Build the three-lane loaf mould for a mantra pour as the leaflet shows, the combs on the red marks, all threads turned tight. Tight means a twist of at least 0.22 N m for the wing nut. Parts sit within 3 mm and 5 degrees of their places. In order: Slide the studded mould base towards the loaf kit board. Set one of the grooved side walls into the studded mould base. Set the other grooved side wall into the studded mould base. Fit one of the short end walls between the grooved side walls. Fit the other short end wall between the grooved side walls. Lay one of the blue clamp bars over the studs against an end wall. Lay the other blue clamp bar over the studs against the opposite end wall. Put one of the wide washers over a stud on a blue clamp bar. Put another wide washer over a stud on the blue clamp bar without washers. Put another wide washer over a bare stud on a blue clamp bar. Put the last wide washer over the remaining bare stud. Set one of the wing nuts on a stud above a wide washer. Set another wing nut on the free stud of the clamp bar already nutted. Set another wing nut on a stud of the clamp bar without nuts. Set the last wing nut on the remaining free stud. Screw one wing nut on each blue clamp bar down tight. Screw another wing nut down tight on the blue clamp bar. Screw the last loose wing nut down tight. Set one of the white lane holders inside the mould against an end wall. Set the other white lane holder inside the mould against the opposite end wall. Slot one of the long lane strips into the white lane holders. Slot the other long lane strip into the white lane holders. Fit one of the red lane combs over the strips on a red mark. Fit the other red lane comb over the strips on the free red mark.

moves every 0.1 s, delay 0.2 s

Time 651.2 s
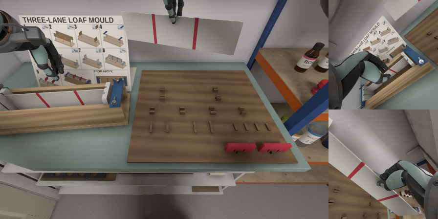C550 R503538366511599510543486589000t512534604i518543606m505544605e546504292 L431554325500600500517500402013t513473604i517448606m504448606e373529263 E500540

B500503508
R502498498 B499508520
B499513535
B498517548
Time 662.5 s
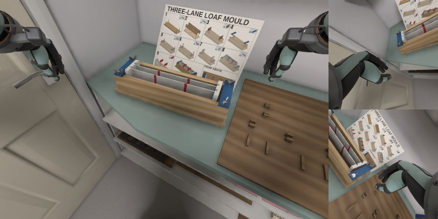C550 R561554325499600500517500599013t513526604i518552605m503552605e617512256 L430554325500600500517500402013t513473604i517448606m504448606e372529263 E500540

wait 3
R499498499
hold
hold
R500499499
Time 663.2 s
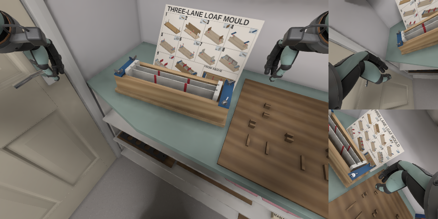C550 R561554325500600500517500599013t513526604i518552605m503552605e617512256 L430554325500600500517500402013t513473604i517448606m504448606e372529263 E500540

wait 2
B500500494
B500500484
B500500473
B500500462
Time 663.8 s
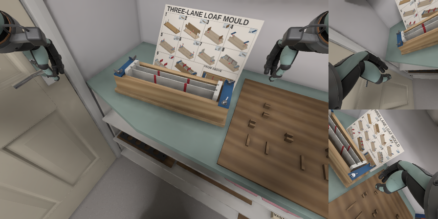C550 R561554325500600500517500599013t513526604i518552605m503552605e617512256 L430554325500600500517500402013t513473604i517448606m504448606e373529263 E500540

B500500452
B500500444
B500500436
B500500430
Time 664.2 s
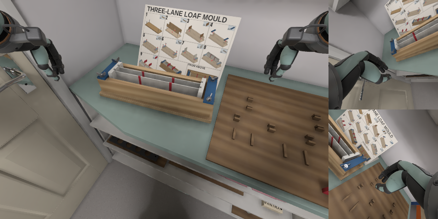C550 R561554325500600500517500599013t513526604i518552605m503552605e617512256 L430554325500600500517500402013t513473604i517448606m504448606e373529263 E500540

B500500427
B500500424
B500500423
B500500424
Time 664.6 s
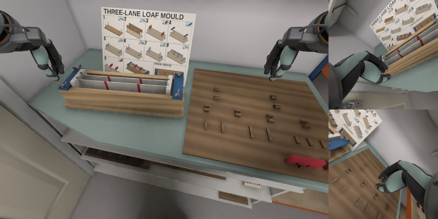C550 R561554325500600500517500599013t513526604i518552605m503552605e617512256 L430554325500600500517500402013t513473604i517448606m504448606e373529263 E500540

B500500427
B500500431
B500500437
B500500444
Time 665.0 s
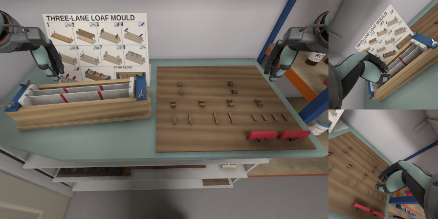C550 R561554325500600500517500599013t513526604i518552605m503552605e617512256 L430554325500600500517500402013t513473604i517448606m504448606e372529263 E500540

B500500454
B500500464
B500500474
B500500485
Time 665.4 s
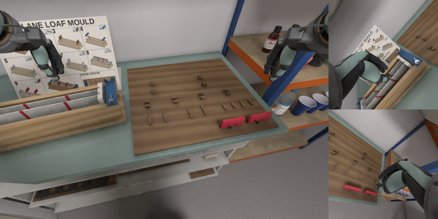C550 R561554325500600500517500599013t513526604i518552605m503552605e617512256 L430554325500600500517500402013t513473604i517448606m504448606e372529263 E500540

B501498495
B503491500
B507479501
B511467501
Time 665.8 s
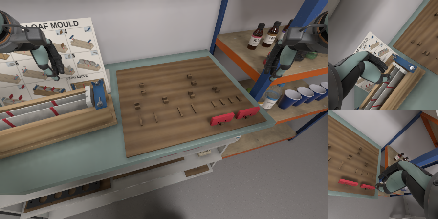C550 R561554325500600500517500599013t513526604i518552605m503552605e618512256 L430554325500600501517501402013t513473604i517448606m504448606e374529264 E500540

B515456500
B517449500
B519444501
B520442501
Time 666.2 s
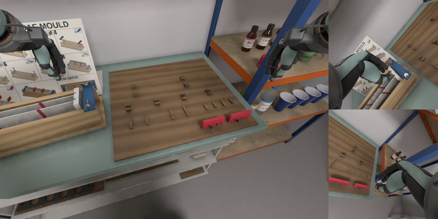C550 R562554326500600500517500598013t513526604i518552605m503552605e622513257 L431554326500600501517500402013t513473604i517448606m504448606e377529266 E500540

B519442501
B518446500
B516452500
B513461500
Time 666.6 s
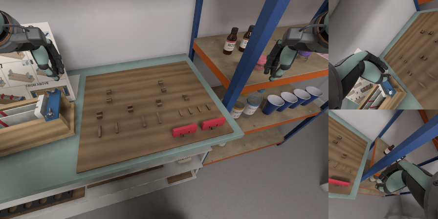C550 R561555325500600500517500599013t513526604i518552605m503552605e619512256 L430554325500600500517500402013t513473604i517448606m504448606e375529264 E500540

B510472500
B506483500
hold
hold
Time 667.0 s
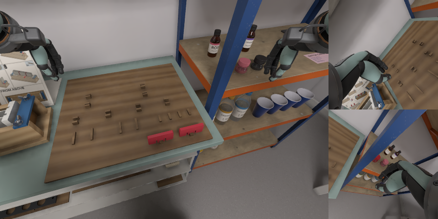C550 R561555325499600500517500599013t513526604i518552605m503552605e615512255 L430554325499600500518500402013t513473604i517448606m504448606e370529262 E500540

hold
hold
hold
hold
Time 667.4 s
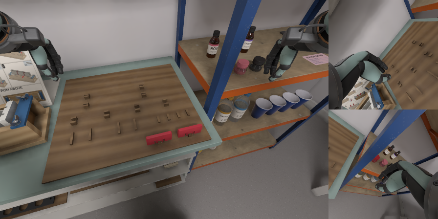C550 R561554325500600500517500599013t513526604i518552605m503552605e618512256 L431554325500600501517501402013t513473604i517448606m504448606e373529264 E500540

hold
hold
hold
hold
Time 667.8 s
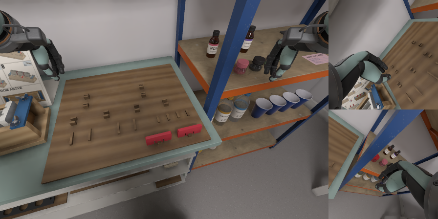C550 R561555325500600500517500599013t513526604i518552605m503552605e617512255 L430554325500600500517500402013t513473604i517448606m504448606e372529263 E500540

L510505497t500505501i500496500m500496500
L521514495500499500500t500508501i500493500m500493500
L532522493500498500500t500507500
L541528491500498500500
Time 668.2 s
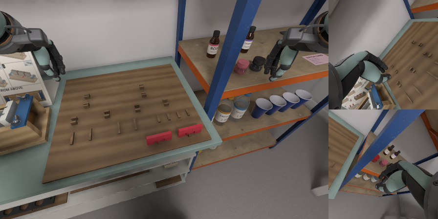C550 R561554325500600500517500599013t513526604i518552605m503552605e617512256 L433556325500600501518501402017t512475605i517446606m504446606e374530267 E500540

L548532490500498500500
L551535489500498500500
L551536488500498499500
L551536487500498499500
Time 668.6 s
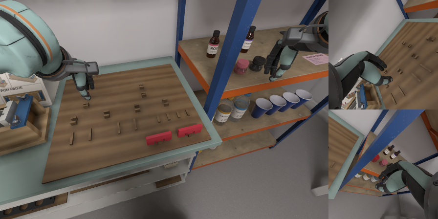C550 R561554325500600500517500599013t513526604i518552605m503552605e617512256 L452570321499600500521500402027t512481604i517441606m504441606e387532283 E500540

L551535487500498499500e553515536
L550534487500498499500e555518531
L546532488500498499500
L539527489500498499500
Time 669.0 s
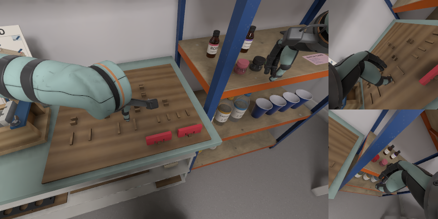C550 R561554325500600500517500599013t513526604i518552605m503552605e617512256 L475586316500600500524500403027t512481604i517441606m504441606e409537299 E500540

L528520491
L518513494500499499500
L508505497
L502500498
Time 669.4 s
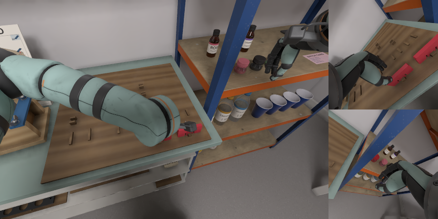C550 R561554325500600500517500599013t513526604i518552605m503552605e616512255 L489597312500600500526500404027t512481604i517441606m504441606e423540303 E500540

hold
hold
hold
hold
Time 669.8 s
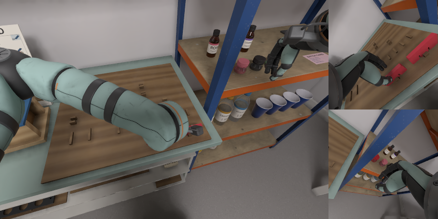C550 R561554325500600500517500599013t513526604i518552605m503552605e617512255 L492599312500600500527500404027t512481604i517441606m504441606e427541304 E500540

L498498499
hold
hold
L499499499
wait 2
L498507499
L498515499e499518500
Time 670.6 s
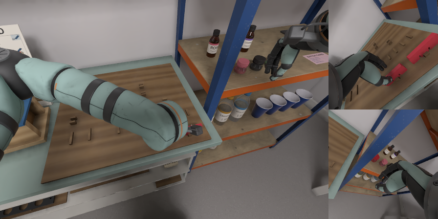C550 R561554325500600500517500599013t513526604i518552605m503552605e617512255 L491599312500600500527500404027t512481604i517441606m504441606e426541304 E500540

L499516499e500519500
L499514499e501515500
L499508499e500510500
Le500505499
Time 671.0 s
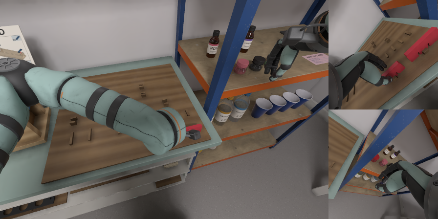C550 R561554325500600500517500599013t513526604i518552605m503552605e617512256 L491605312500600500527500404027t512481604i517441606m504441606e426547304 E500540

L499498499500500500500
Lt500497500i500504500m500504500
Lt500495500i500506500m500506500
Li500506500
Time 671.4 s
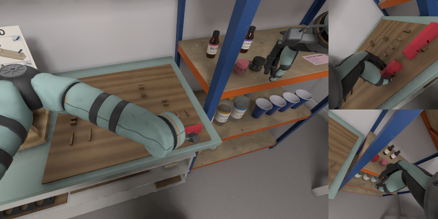C550 R561555325500600500517500599013t513526604i518552605m503552605e617512256 L491607312500600500527500404027t512481604i517441606m504441606e426549304 E500540

Lt500495500i500506499m500506499
Lt500496500i500506499m500506499
Lt500496500i500506500m500506500
Lt500496500m500505500
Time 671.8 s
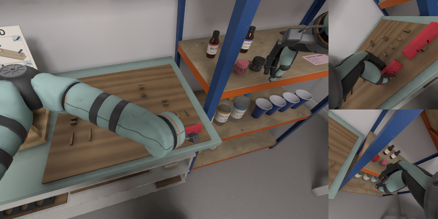C550 R561555325500600500517500599013t513526604i518552605m503552605e617512256 L491607312500600500527500404016t513476604i517447605m504447606e426549304 E500540

Lt500496500i500504500m500505500
Lt500500499m500501500
Lt500496499i500503499m500501499
Lt501491497i500505498m500502498
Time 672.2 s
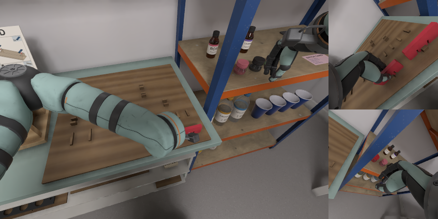C550 R561555325500600500517500599013t513526604i518552605m503552605e617512256 L491607312500600500527500404007t513473605i517453606m504453606e426548304 E500540

Lt501490497i500505498m500503498
L499498498t501490497i500506498m500504499
L499491498
L499484499
